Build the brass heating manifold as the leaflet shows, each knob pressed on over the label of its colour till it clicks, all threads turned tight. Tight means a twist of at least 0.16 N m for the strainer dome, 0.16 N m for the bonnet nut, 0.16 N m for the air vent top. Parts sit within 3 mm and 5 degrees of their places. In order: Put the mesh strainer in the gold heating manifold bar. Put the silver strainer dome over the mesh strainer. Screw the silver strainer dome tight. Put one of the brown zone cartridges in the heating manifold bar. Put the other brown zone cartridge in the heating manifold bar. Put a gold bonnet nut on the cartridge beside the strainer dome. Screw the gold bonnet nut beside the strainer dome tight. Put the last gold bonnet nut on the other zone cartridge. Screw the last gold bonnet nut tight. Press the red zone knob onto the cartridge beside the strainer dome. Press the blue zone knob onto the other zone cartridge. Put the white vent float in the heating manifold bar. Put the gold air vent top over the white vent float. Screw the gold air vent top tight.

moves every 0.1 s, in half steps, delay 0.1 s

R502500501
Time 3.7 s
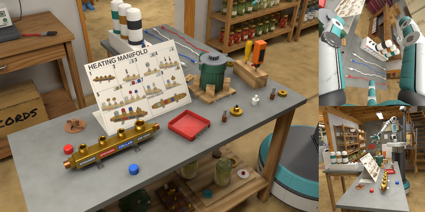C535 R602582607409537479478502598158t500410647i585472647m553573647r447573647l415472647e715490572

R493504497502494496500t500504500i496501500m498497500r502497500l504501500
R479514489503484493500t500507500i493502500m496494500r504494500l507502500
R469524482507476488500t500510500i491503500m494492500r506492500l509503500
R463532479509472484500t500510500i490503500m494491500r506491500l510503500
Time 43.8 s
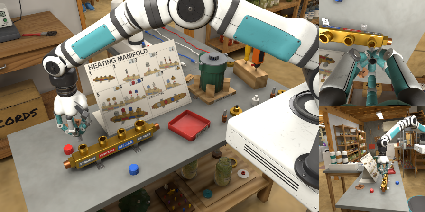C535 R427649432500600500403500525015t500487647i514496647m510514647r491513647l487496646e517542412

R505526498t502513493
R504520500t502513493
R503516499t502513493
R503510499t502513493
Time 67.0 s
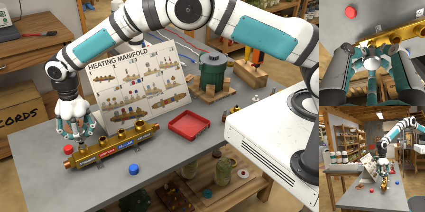C535 R427652432500600500575500433035t500477646i523493646m514521646r484522646l476493646e516542413

Rt498529481
R503504499t498529481
R504516502t498529481
R504526502t498529481
R503524499t498529481
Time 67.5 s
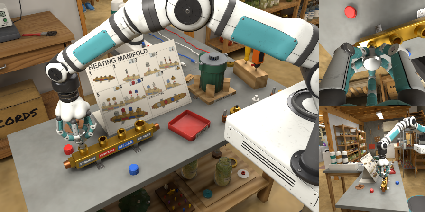C535 R427654432500600500575500433035t500477646i523493646m514521646r484522646l476493646e516544414

R503522499t498529481
R503526499t498529481
R504524500t498529481
R504516500t498529481m478463467
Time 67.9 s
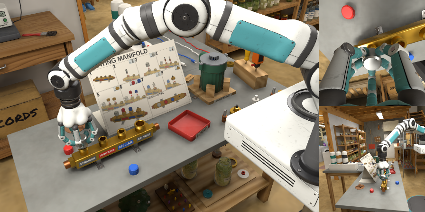C535 R427659432500600500575500433034t500477646i523493646m514521646r485522645l476493646e515547414

Rt498529481
Rt498529481
Ri461512470m476466470r524466471l537511472
R504508500
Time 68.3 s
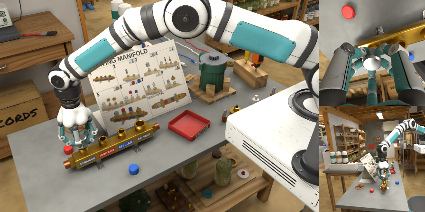C535 R427659432500600499575500433034t500477646i523493646m514521646r485522645l476492645e514548414

R504492500
R504478500
R504462500
R505456498
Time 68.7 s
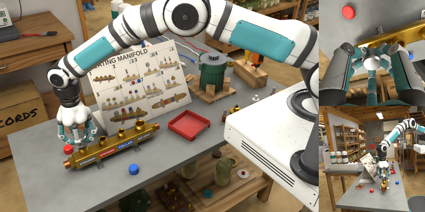C535 R427656432500600500575500433034t500476646i523492646m514521646r485521646l476491645e516545414

R505458498l536513472
R503468499
hold
hold
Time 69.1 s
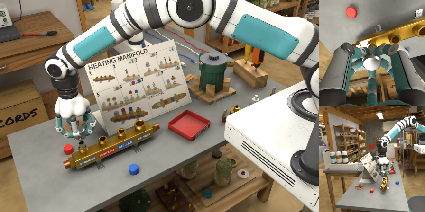C535 R427650432500600500575500433034t500476646i523492646m514521646r485521646l476492645e517541413

hold
R503516499
R503534497
R503536497
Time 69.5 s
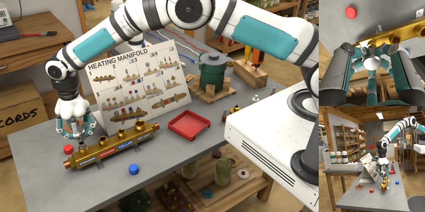C535 R427654432500600500575500433034t500476646i523492646m514521646r485521646l476492645e516544413

R503526499
R503526499
R504530500m477465470l536514472
R504520500
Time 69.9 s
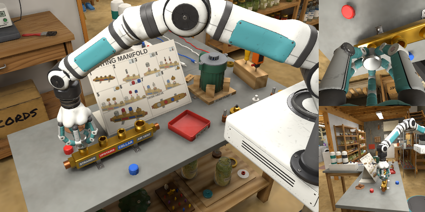C535 R427661432500600500575500433034t500476646i523492646m514521646r485521646l476492645e514547414

hold
hold
R504500502500544500500
R506500501500588500500
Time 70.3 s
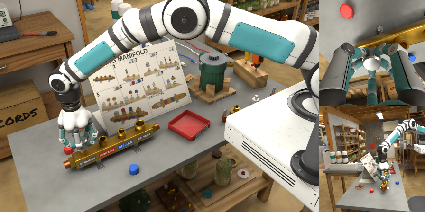C535 R427661432500600500566500425035t500477646i522492646m514521646r485522646l476492645e514548414

R506500501500606500500
R506500501500608500500i463514471r524466470
R506500501500608500500
R506500501500608500500
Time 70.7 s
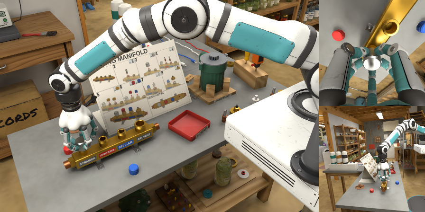C535 R427661432500600500493500400035t500477646i522492646m514521646r485522646l476492645e514548414

R506500501500608500500
R504500500502608501500
R504500500502608501500
R504500500500608500500
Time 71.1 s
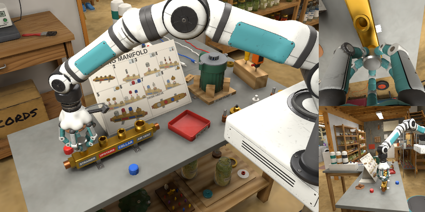C535 R427661431500600500424500435035t500477646i522492646m514521646r485522646l476492645e514548413

R504500500500608500500
R504500500502608501500i463515471m477465469r523465470
R504500500502608501500
R504500500500608500500
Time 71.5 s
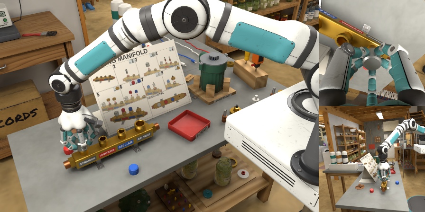C535 R427661431500600500400500509035t500477646i522492646m514521646r485522646l476492645e514547413

R503500499500608500500
R503500499500608500500
R503500499502608501500
R502500501500606500500
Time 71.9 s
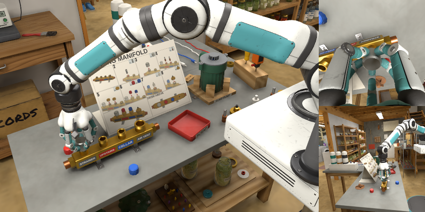C535 R427662431500600500437500577035t500477646i522492646m514521646r485522646l476492645e514548413

R502500501500606500500
R502500501501608498500
R502500501501608498500
R504500502500606500500i463516471
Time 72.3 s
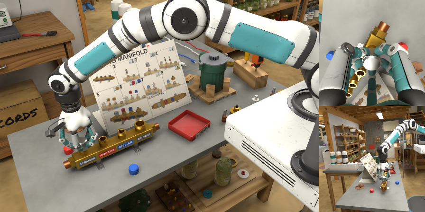C535 R427662431500600500511500599035t500477646i522492646m514521646r485522646l476492645e514548413

R504500502500606500500
R504500502500606500500
R504500502500606500500
R503500503500606500500
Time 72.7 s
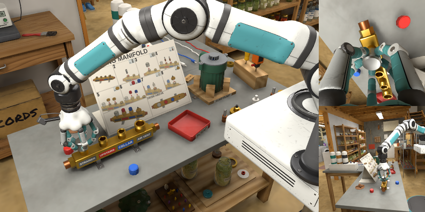C535 R426662431500600500578500562035t500477646i522492646m514521646r485522646l476492645e514548413

R503500503500606500500
R504500502500600500500
R504500502500564500500
hold
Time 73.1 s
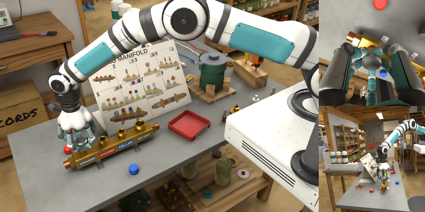C535 R427662432500600500600500501035t500477646i522492646m514521646r484522646l476492645e514548413

hold
hold
R504500500t500516492i479509488m487479488r514480488l520508489
R507500499500498500500t500501500i499500500m500499500r500499500l501500500
Rt500499500i501500500m500501500r500501500l499500500
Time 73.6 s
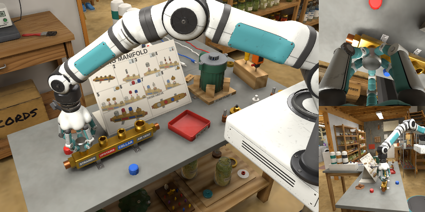C535 R427662432500600500600500499036t500476646i523492646m514522647r484522646l475491646e514548413

R507502499500496500500
Rt500500499m500500499r500500499
R504500500498496499500t500500499i500500499m501500499r500500499l500501499
R504500500t500496500i504499500m503503500r497504500l496499500
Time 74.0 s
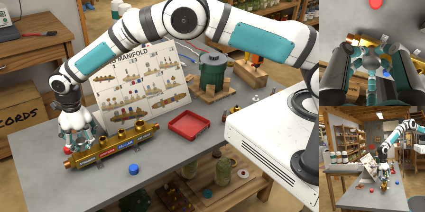C535 R427662432500600500600500501040t500473646i525491646m515523646r483523646l473491646e514548414

R504500500500490500500t500493500i507499500m505505500r496505500l494499500
R505496498500454500500t500493500i507499500m504504500l493499500
R503492497500414500500t500496500i504499500m502502500r499502500l497499500
R503494499500396500500t500499500r501499500l500500501
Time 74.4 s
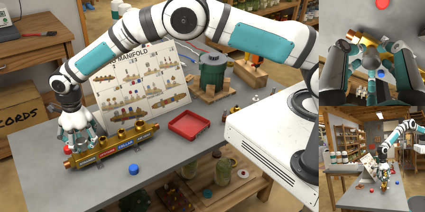C535 R427662432500600500594500534052t500466646i531490646m519527646r480528646l467490646e514548414

R503494499500394500500i500500501r501499501
R503494499500394500500
R503496499500394500500
R503498499500394500500
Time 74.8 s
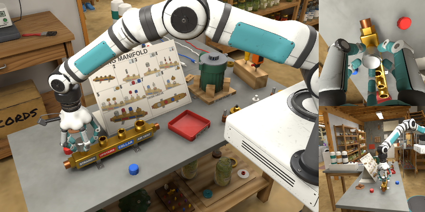C535 R427661431500600500542499591051t500466646i531490647m519527646r480527647l468490647e514548413

R502498501500394500500
R502496501500394500500
R504496500500394500500
R504498500498394499500
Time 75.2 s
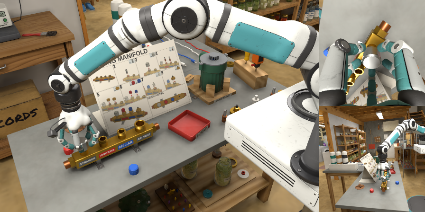C535 R427661432500600501465499594051t500466646i531490647m519527646r481527647l468490647e514548413

R503498499498394499500
R503498499500394500500
R503496499500394500500
R503496499500394500500
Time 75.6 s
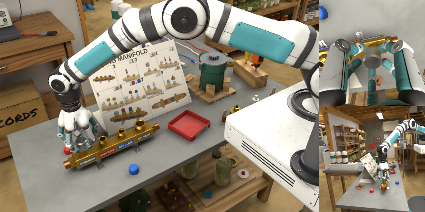C535 R427661432500600500408500540051t500466646i531490647m519527646r481527647l468490647e514548413

R503498499500394500500
R503498499500394500500
R503498499500394500500
R504498500500394500500
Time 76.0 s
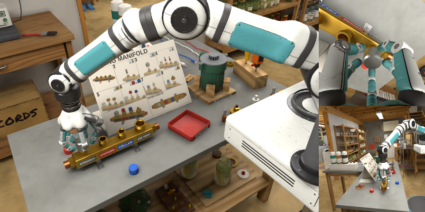C535 R427661432500600500407500463051t500466646i531490647m519527646r481527647l468490647e514548413

R504498500500394500500
R503496499500394500500
R503496499500394500500
R503496499500394500500
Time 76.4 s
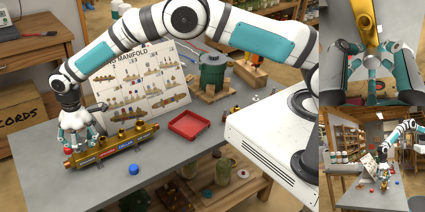C535 R427661432500600500461500408051t500466646i531490647m519527646r481527647l468490647e514548413

R503498499500394500500
R503498499500394500500
R503498499500394500500
R503496499500394500500i499501500m501500501r501499500l501501500
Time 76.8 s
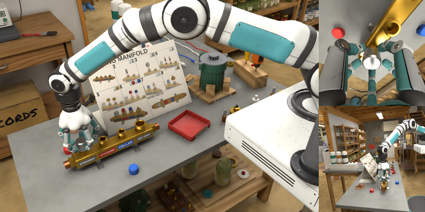C535 R427661431500600500538500408051t500466646i531490647m519527646r481527647l468490647e514548413

R504496500500394500500t500503501i495502500m499497501r503496500l505502500
R504498500500394500500t500504501m498496501r503495500l506502500
R502498501500422500500t500505500i494502500m497496500r503495500l506502500
R502498501500466500500t500506500i494502500m496495500r503495500l506502500
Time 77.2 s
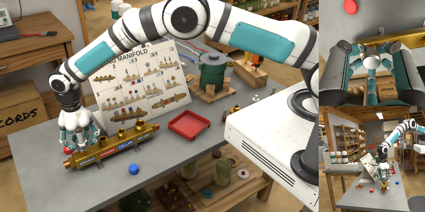C535 R427661432500600500590500455043t500470647i527491647m518524647r483523647l473491647e514548413

Rt500506499i494502499m496495499r502498499l501500499
R504498500500502500500t500505500i499500499m496495499r501499499
R504498500500530500500t500507497i489503495m494492496r507491495l512505495
R504498500500570500500t500517491i475508486m485480487r516478486l528510485
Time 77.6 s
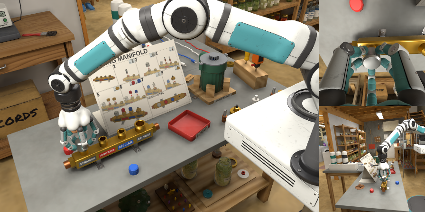C535 R427661432500600500587500451038t500474647i524492647m516521647r483522647l473491647e514548413

R503498499500596500500t500522487i469511480m481474480r521472479l534512479
R503496499500604500500t500523486i468512478m480473478r520471478l534511477
R504496500499604502500t500525485i465513475m478471475r521468474l537512474
R504496500502604501500t500527483i462514471m476468472r523465471l539513471
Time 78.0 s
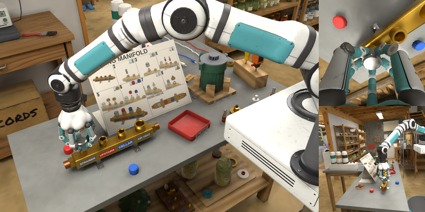C535 R427662432500600500531500405035t500476646i523492646m515520646r485522646l475492646e514548414

R503496499502604501500t500528481i461515469m475467469r523464468l541513468
R503496499500604500500i462515469
R503496499500606500500r523464469l540514469
R503496499500606500500
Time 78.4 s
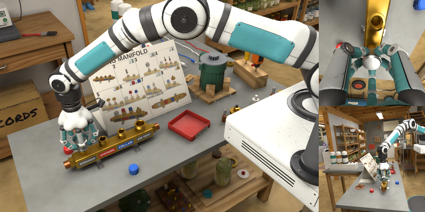C535 R427662431500600500455500411034t500476646i522492646m515521646r485522646l476492646e514548414

R502496501502604501500
R502496501502604501500
R502496501500604500500
R502496501500604500500
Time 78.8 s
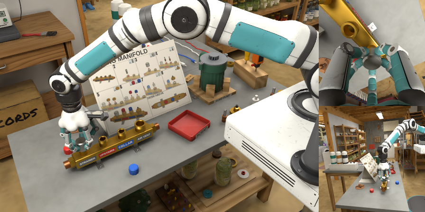C535 R427662431500600500405500468034t500476645i523492646m515521646r485522646l476492646e514548413

R502496501500604500500
R502496501500604500500
R501496503500606500500i462516469r522463468
R503496503501606498500
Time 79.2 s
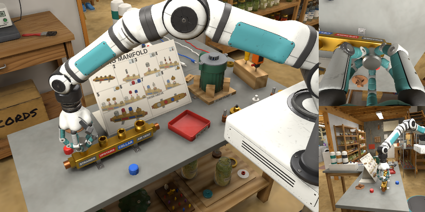C535 R427662431500600500410500544034t500476646i523492646m515521646r485521646l476492646e514548413

R503496503501604498500
R503496503502604501500
R504496502502604501500
R505496502500604500500
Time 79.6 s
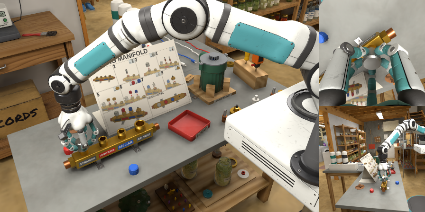C535 R427662431500600500467500594034t500476646i523492646m515521646r485521646l476491646e514548413

R505496502500604500500
R505496502500606500500
R505496502500606500500t500528482i462517469r522463469
R505496502500604500500
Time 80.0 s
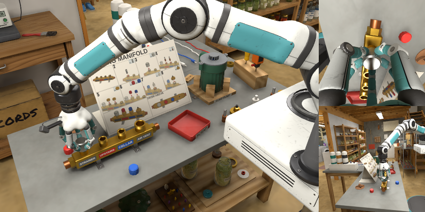C535 R427662431500600500543500590034t500476646i523492646m515521646r485521646l476491646e514548413

R505496502500604500500
R506496501500604500500
R506496501500604500500
R506496501500604500500
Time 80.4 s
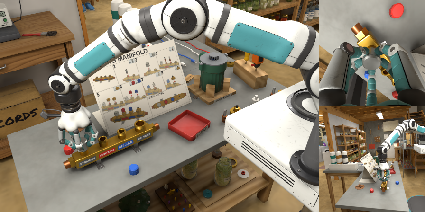C535 R427662432500600500594500534034t500476646i523492646m514521646r485521646l476491646e514548413

R506496501500578500500
R506496501500536500500l539516470
hold
hold
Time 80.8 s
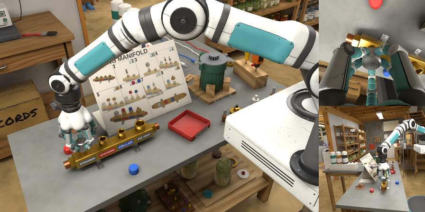C535 R427662432500600500600500499035t500476646i522492646m514521646r484521646l475491647e514548414

Rt500520489i471512481m482474481r517472481l530512481
Rt500506497i491504496m494492496r505491496l510504496
R505496498500496500500t500499500i500500501m500500501r500500501l501500500
R505496498i501500500m500501500r500501500l500500499
R505496498500496500500t500500499m500501499l500500499
R504498500t500500499i500501499m500500499r500500499l500501499
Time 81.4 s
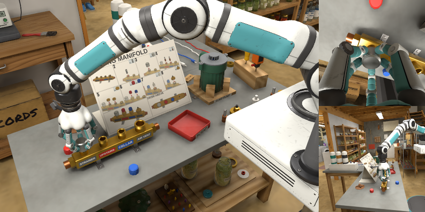C535 R427662432500600500600500501039t500473646i525491647m515522647r483522647l473489647e514548414

R504498500500496500500t500498499i502500499m502502499r498502499l498500499
R504498500500490500500t500495500i507499499m504505500r497505499l495500499
R503498499500454500500t500493500i508498499m504504500l494500499
R503498499500416500500t500495500i506499500r498503500l496500500
